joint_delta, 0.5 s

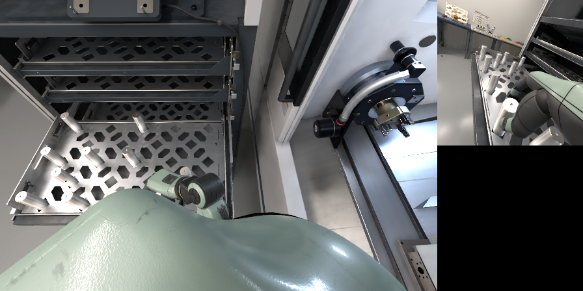R joints -62 -15 144 34 -92 -18, 93 343 144, -25 13 -96, -11 98 16, 30, tips 19 32 148, 31 80 149, 8 81 150, -13 52 68. Torso joints 658. Base. Head 45 57. Camera 80 51 811, 38 38 -84, 71 -71 0

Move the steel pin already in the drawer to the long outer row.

R503521481505472518484t503524493i499489497m500490496r500500500 B500500500
